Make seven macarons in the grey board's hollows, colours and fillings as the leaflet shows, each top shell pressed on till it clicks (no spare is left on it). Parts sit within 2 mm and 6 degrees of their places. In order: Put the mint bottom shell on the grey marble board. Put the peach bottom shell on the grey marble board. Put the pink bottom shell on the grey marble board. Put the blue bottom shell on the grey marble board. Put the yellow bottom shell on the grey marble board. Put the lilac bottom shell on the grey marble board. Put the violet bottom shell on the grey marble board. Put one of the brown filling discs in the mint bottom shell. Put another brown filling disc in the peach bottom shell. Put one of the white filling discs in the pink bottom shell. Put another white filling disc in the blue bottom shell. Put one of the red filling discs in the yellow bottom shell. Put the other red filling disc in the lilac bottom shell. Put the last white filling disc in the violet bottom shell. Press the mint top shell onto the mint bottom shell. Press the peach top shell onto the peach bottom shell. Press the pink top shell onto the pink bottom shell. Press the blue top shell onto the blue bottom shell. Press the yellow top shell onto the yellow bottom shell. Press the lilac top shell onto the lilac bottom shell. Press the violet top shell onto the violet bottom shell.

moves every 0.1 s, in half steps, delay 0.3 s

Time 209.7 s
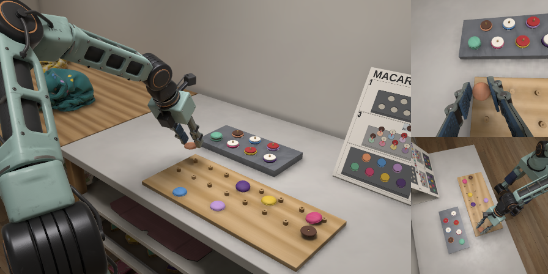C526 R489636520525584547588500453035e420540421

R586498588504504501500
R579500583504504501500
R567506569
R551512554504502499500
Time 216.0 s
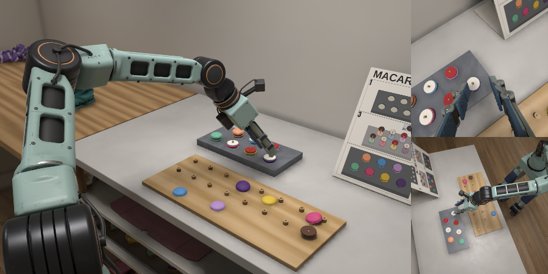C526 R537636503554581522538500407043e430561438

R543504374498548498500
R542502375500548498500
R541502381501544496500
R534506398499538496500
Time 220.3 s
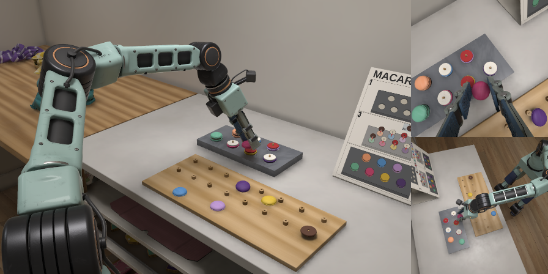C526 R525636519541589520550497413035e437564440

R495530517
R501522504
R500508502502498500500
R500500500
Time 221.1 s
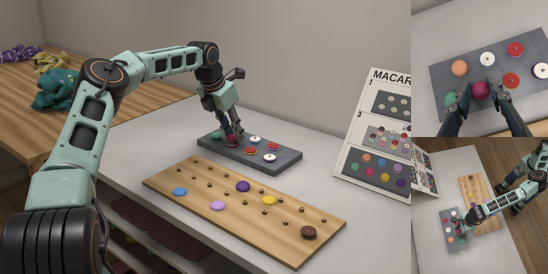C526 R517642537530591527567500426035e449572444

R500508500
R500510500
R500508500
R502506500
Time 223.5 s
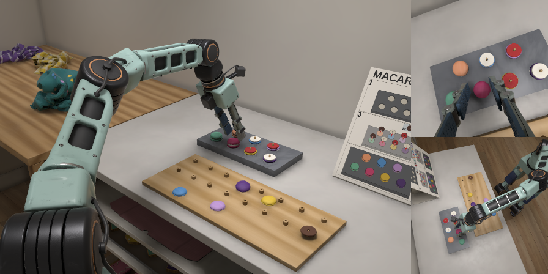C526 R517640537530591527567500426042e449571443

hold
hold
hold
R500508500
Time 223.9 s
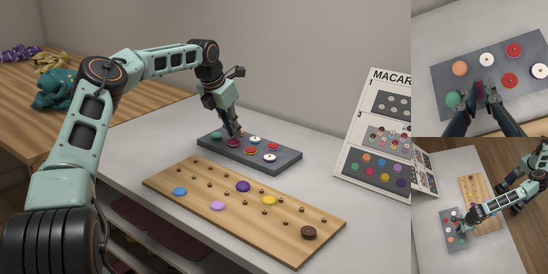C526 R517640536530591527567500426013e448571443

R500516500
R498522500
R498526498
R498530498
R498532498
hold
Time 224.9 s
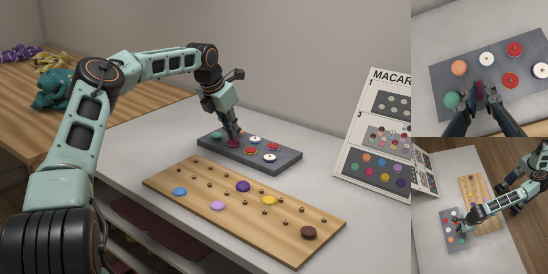C526 R517642536531591529567501426013e447571444

R486466477500498498500
R468476452503494496500
R452490428505490497530
R437496408505488495500
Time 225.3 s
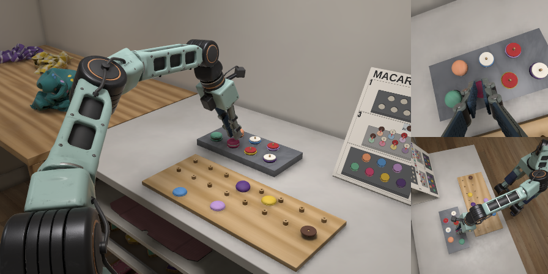C526 R517640536530591527567500426013e447570443

R429500394505488495500
R425502387505488495500
R427502385505488495500
R429502386503488494500
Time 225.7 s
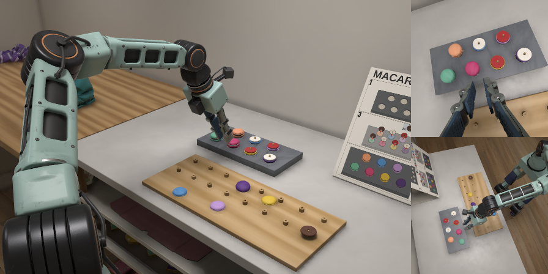C526 R507636521531589533572501431026e428554434

R430502390503488494500e484414398
R439506406503488494500
R451510422503490496500
R468518450
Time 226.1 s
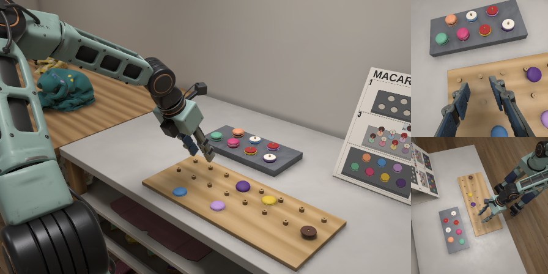C526 R491636496531586541579501438043e415534413

R486524477500498500500
R495522495
hold
R500502500
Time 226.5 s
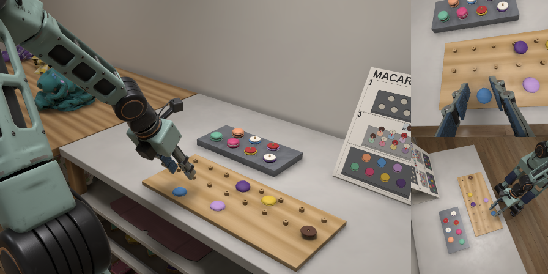C526 R481638479531584546583500444043e420520397

hold
hold
R500510500
R500524500
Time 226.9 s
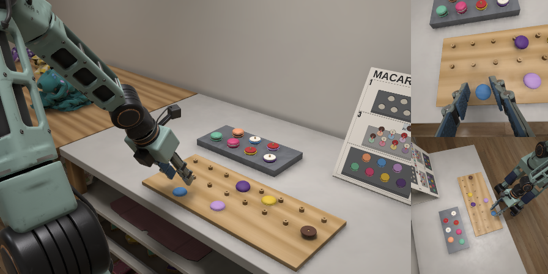C526 R480641478530584546583500444043e423518397

R502530498e583486511
R502526498e590486508
R502518500e568494508
R500514502e537500507
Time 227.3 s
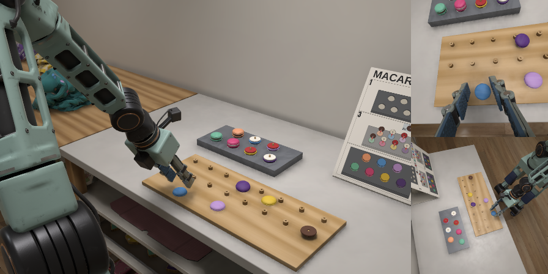C526 R480644478530584545583500444043e428518399

R498508502e517502505
R498504500e508500503
R498504500500500500490e504500503
hold
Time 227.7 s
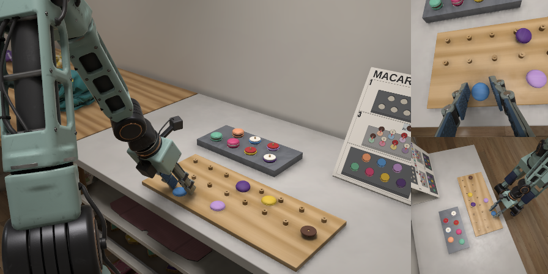C526 R480648478530584545583500444043e442516401

hold
hold
hold
hold
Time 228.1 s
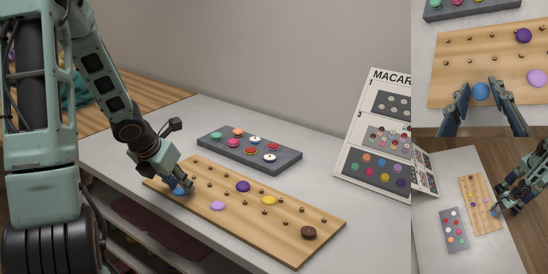C526 R480649478531583546583500444036e443516401

R500494500
R500482500
R502472502e475492481
R506470511e513488482
R520468524e549488484
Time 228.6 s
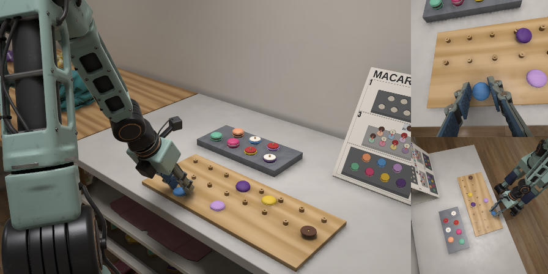C526 R480648478531584545583500444036e442516400

R529466532e557490488
R531468534e552496495
R549474555500500500500
R571484582500502500500
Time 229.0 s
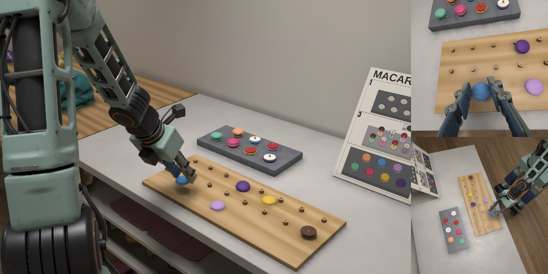C526 R483641481531584545583500444036e444514397

R581494594
R583498596
R583498596502502498500
R585500596
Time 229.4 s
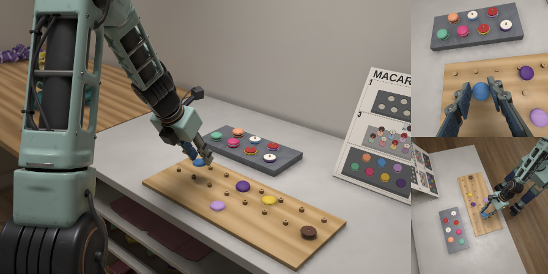C526 R495637496531584544582500443036e457516400

R581498596
R583498594
R579500591502502498500
R574502586
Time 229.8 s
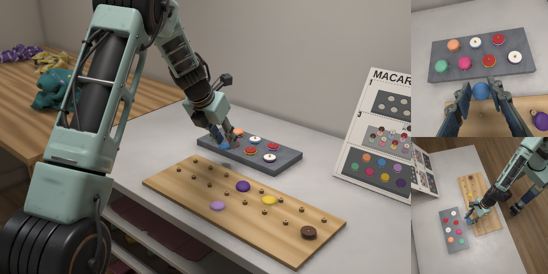C526 R512636516531584544582500442036e473527412

R562508574
R550512560502500498500
R528520535
R508524514
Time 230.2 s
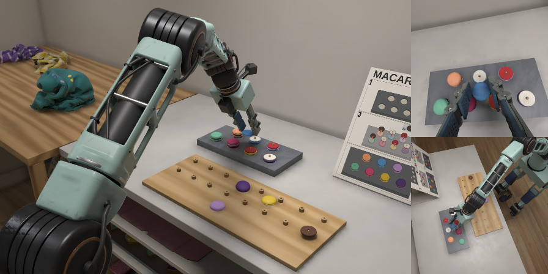C526 R528637536531585543581500441036e486545423

R499516504
R498506502
hold
hold
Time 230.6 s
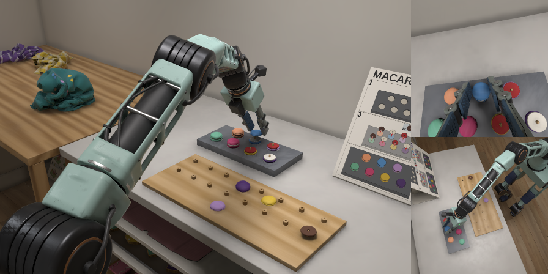C526 R534641542531584544581500441036e489558429

R498506500
R496510499
R496512499
R498510502
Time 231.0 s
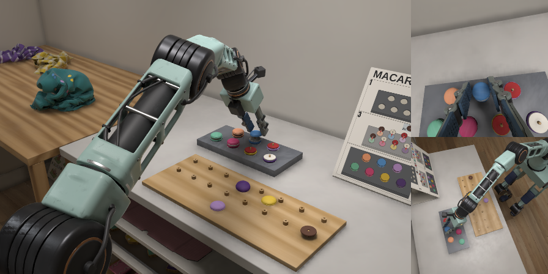C526 R533641542532584544581500441036e489558429

R500508502
R500504500
hold
hold
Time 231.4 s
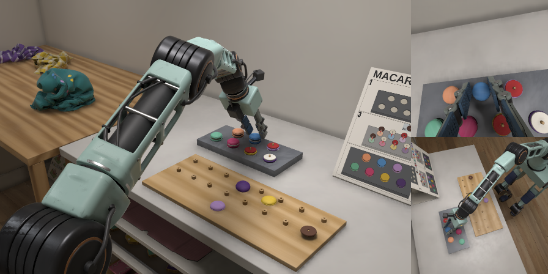C526 R533644542532584544581500441036e489558430

hold
R500500500500500500506
hold
hold
hold
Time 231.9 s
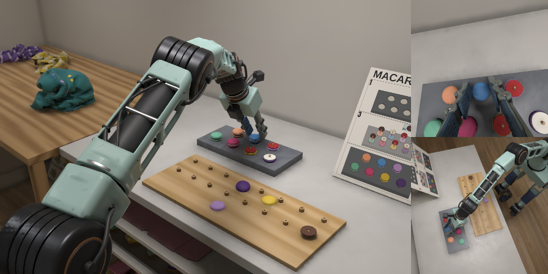C526 R533644542532584544581500441036e489558430

R500496500
R498488500
R498482498
R499486496
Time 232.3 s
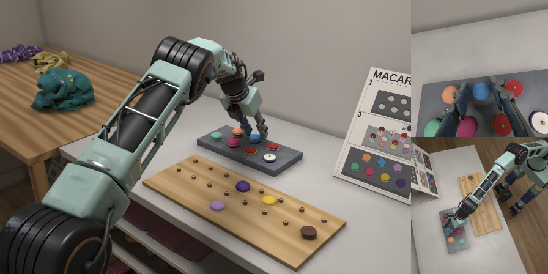C526 R533644542532584544581500441042e489558430

R498492498
hold
hold
R500502500500500500471
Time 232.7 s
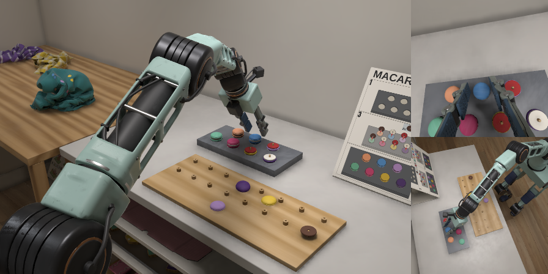C526 R532641541532584544581500441042e489557429

hold
hold
hold
hold
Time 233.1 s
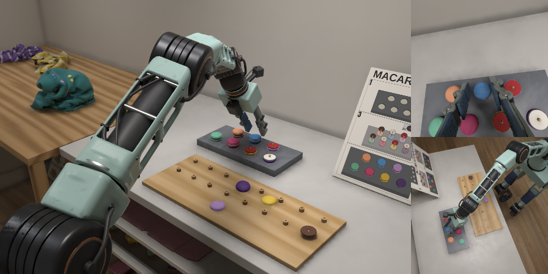C526 R532641541532584544581500441035e489556429

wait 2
R500508498
R500516498
R500522498
R498526498
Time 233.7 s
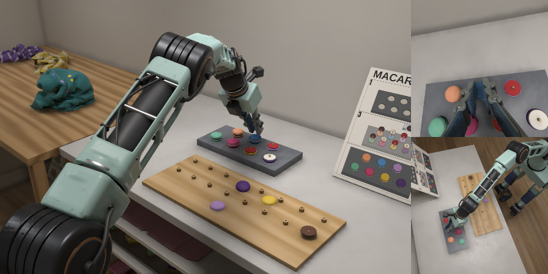C526 R532641541532584544581500441013e489556429

R498530498
R498532498
R498532498
hold
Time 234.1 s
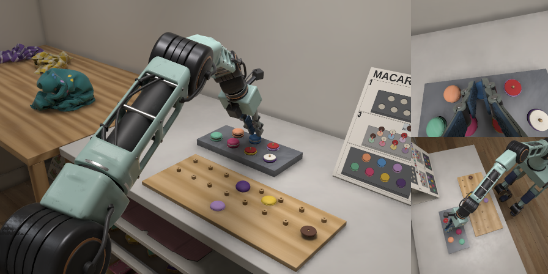C526 R532642541532583545581500441013e489557429

hold
R500508500
R500488500
R501472492498504502500
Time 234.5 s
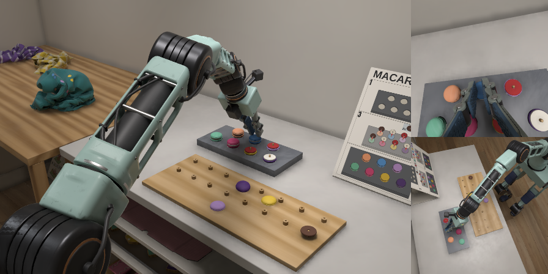C526 R532643541533583546581501441013e488556429

R502462478500510500500
R500474445500522500500
R499490413500534500530
R501496389500542500500
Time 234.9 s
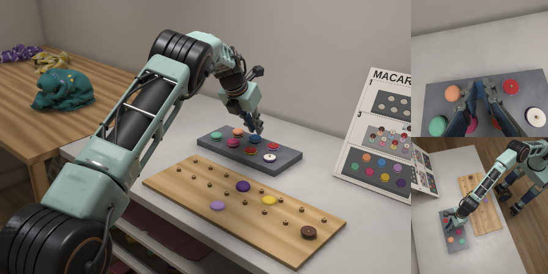C526 R532639540533584544580500440013e488555428

R501500378498546502500
R502502374498548502500e440442471
R502500374498548500500e444450474
R502500374498550500500e454458474
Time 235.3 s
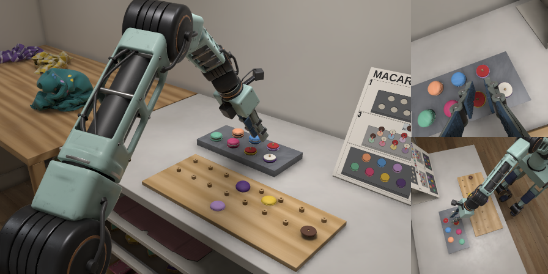C526 R533636520543583534562501421028e481540422

R504502375498550502500e464466475
R501504380496546501500
R501504389496544501500
R503508405498538502500
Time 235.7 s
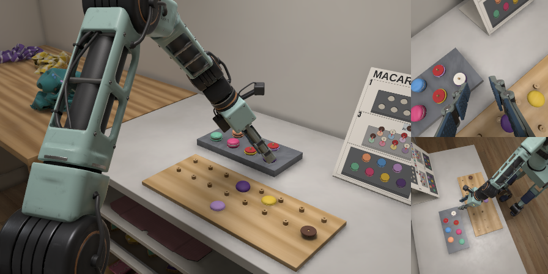C526 R533636493552583518530501405043e469528415

R501514425498530500500
R499520457498518500500
R499524484498510500500
R501516494
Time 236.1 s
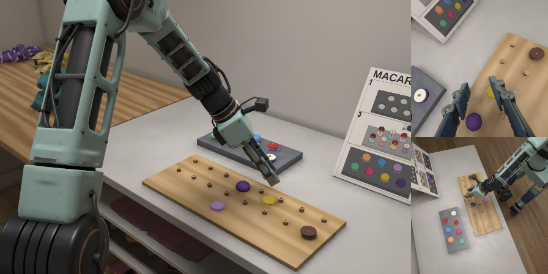C526 R534637470554584502501501400043e464523409

R500504500
R500500500
hold
R500504500
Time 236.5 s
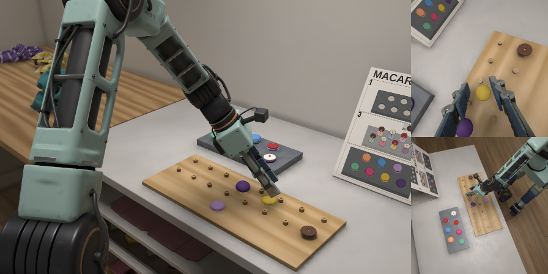C526 R534641466555584497494500400043e463524411

R498514500
R498528500
R498532500
R498530502
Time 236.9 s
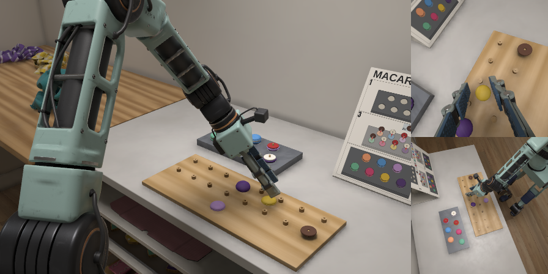C526 R534641466555584497494500400043e464524411

R498522502
R500512500
R500506500
hold
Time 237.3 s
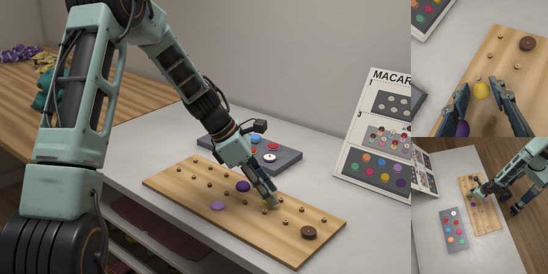C526 R533648466555584497494500400043e464527415

R500504500500500502490
hold
hold
hold
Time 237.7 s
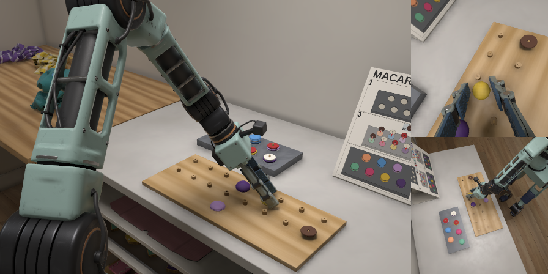C526 R534649466555584497494500400043e463527415

hold
hold
R500484502500496500500
R500462510500492500500
R497444538502486500500
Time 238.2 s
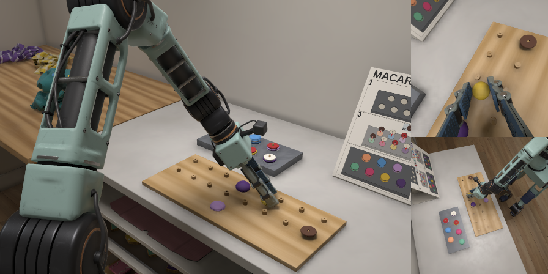C526 R533649466554584496494500400035e464527415

R496444570502478500500
R492462600500472500500
R491482620500470500500
R489496630500470498500
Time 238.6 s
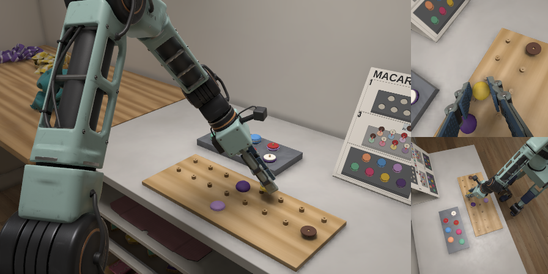C526 R533640472554584502503500400035e464524412

R489498628500470498500
R490500624502470498500
R491502618502470500500
R493506598502474500500
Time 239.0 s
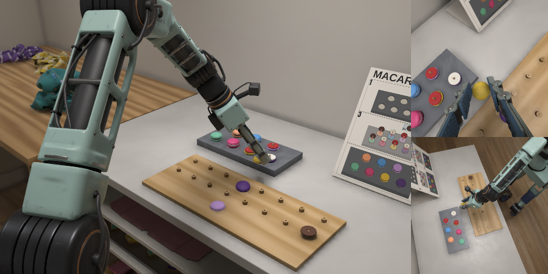C526 R531636498553584512524499403035e468530417

R494512578502480498500
R496520544502488498500
R499526516
R502516500
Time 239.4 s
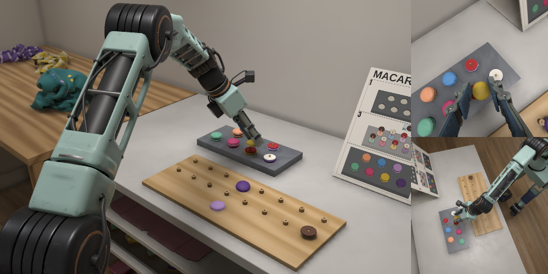C526 R529637521549584522543499410035e473542426

hold
hold
R500500500
hold
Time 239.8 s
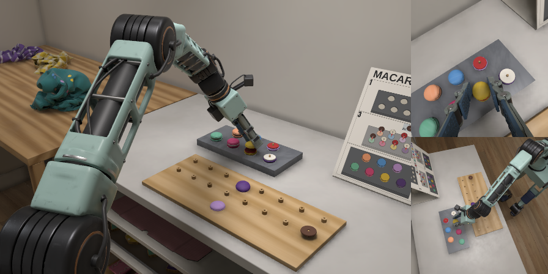C526 R528641525548584525546500411035e474547430

R498504500
R496510499
R496512499
R498510500
R500508498
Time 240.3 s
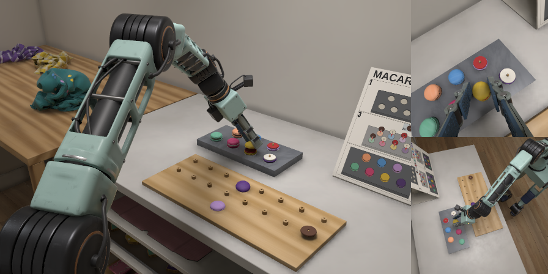C526 R528642525548584525546500411035e473547430

hold
hold
hold
R500500500500500500507
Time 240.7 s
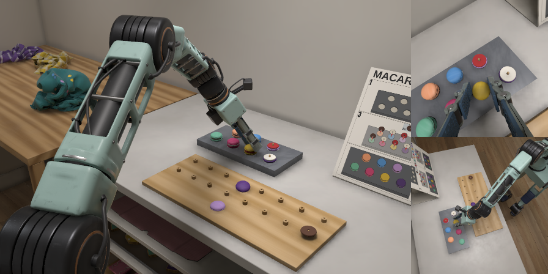C526 R528644524549584525546500411035e473547430

hold
hold
hold
hold
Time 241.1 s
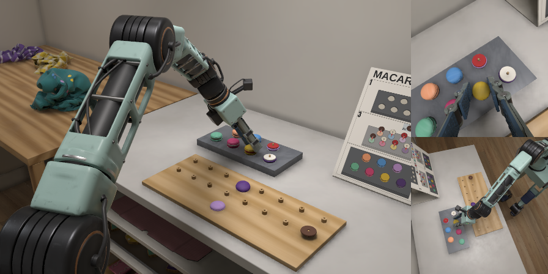C526 R528644524549584525546500411038e473547430

R500496500
R500486500
R498482500
R498486498
R498494498
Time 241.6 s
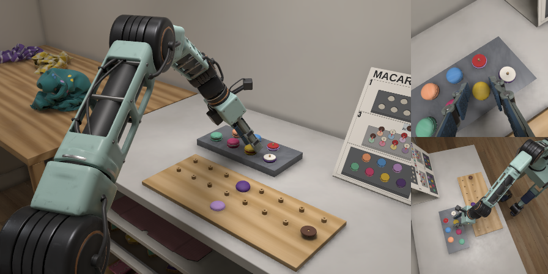C526 R528643524549584525546500411042e473547430

hold
R500500500500500500471
hold
hold
